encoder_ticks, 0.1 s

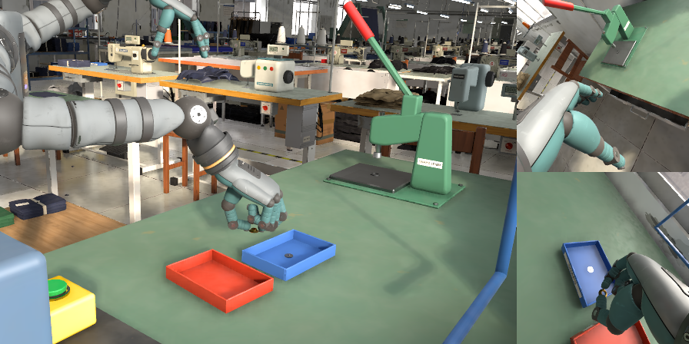R joints 25 75 -28 97 57 -57 42, 472 -407 54, 2 9 -100, 94 -35 -1, 4, tips 18 32 106, 18 59 108, 6 44 69, -10 41 61, -21 40 55. L joints 119 34 -83 105 -96 95 -110, 445 69 316, 0 0 -100, -100 0 0, 96, tips 15 12 123, 21 -106 124, 4 -106 125, -13 -107 122, -28 -104 102. Torso joints 679. Camera 202 -1131 380, 34 90 -27, 94 -34 4
2330,2904,1731,3155,2700,1400,2523,4,18,32,106,18,59,108,6,44,69,-10,41,61,-21,40,55,3400,2432,1109,3241,957,3124,801,96,15,12,123,21,-106,124,4,-106,125,-13,-107,122,-28,-104,102,679

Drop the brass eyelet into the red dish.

2195,3051,1732,3185,2786,1551,2542,2,17,33,106,18,57,107,6,44,69,-10,41,61,-21,40,55,3400,2432,1108,3241,956,3123,801,96,15,12,123,21,-106,124,4,-106,125,-13,-107,122,-28,-104,102,679
